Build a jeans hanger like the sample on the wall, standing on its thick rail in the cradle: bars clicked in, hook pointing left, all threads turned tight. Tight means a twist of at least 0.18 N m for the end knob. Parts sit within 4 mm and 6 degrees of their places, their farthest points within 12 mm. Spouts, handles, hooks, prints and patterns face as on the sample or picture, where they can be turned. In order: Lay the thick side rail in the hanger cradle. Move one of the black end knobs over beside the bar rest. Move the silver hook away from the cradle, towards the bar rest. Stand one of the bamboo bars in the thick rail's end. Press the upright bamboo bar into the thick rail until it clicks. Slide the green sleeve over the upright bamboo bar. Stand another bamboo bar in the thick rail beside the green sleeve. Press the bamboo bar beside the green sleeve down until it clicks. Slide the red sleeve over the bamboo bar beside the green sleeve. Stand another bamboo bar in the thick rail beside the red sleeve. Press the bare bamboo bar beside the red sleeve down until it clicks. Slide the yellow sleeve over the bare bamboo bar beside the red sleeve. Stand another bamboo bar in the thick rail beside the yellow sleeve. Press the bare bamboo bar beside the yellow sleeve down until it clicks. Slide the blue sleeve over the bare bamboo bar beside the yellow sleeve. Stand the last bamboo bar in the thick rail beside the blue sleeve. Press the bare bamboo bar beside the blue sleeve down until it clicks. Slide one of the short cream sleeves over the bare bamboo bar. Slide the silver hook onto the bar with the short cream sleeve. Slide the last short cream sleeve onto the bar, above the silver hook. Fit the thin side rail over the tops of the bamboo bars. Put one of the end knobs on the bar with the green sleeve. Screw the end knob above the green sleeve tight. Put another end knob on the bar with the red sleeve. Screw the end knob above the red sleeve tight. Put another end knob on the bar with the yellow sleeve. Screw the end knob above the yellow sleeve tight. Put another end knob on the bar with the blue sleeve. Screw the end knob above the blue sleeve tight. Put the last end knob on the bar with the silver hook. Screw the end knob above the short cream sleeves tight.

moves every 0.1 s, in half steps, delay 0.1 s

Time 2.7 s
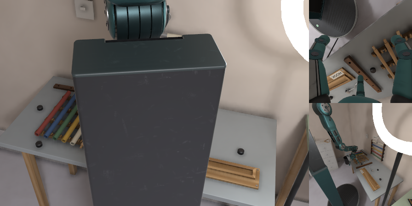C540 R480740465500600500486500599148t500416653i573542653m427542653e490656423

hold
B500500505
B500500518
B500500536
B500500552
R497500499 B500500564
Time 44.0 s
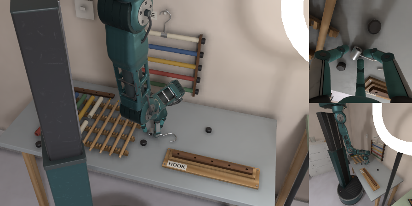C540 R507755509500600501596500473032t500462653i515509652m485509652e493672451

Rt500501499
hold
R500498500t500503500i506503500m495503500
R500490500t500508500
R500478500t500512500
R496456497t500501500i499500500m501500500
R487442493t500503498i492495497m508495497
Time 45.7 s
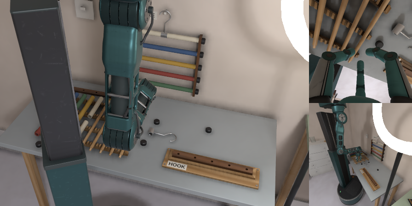C540 R480741490500600501596500473030t500476652i520512652m480511652e482671422

hold
hold
R500508500
R500516500
R498530501
R498540501
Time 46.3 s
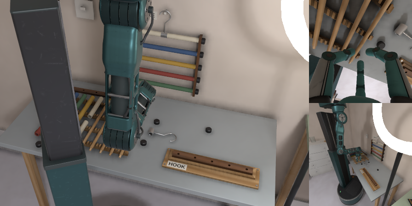C540 R480743490500600500596500473030t500476652i520512652m480512652e482671422

R498544501
R501540502498500501500
R501530502
R500520500
R500510500
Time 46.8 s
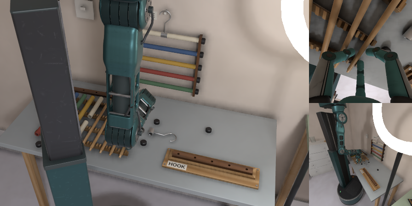C540 R479752491500600500596500473030t500476652i520512652m480512652e483672426

hold
R500500500
hold
Rt500509501i494496500m506496500
Rt500508501
Rt500510500
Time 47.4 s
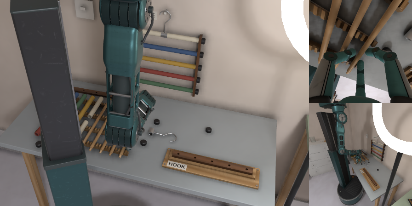C540 R479753491500600500596500473023t500481653i518510653m483510653e483672426

Rt500513497i497498500
Rt500514496i496498499m504498499
Rt500516494i494496499m505497499
Ri492495498m507496498
Ri490494497m509495497
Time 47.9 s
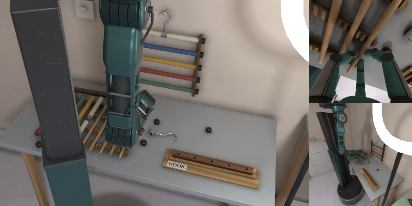C540 R479753491500600500596500473017t500486655i515509654m484509654e483672426

Ri489494494m510494495
Ri491495495
hold
hold
R500490500
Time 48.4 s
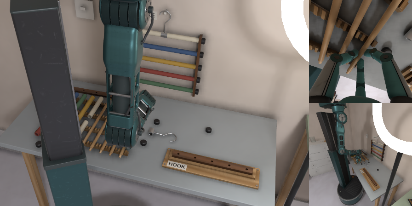C540 R479753491500600500596500473016t500486655i515509654m485508653e483672426

R500476500
R502456499
R507440501502500499500
R533434504505502497500
R564436508508506494500
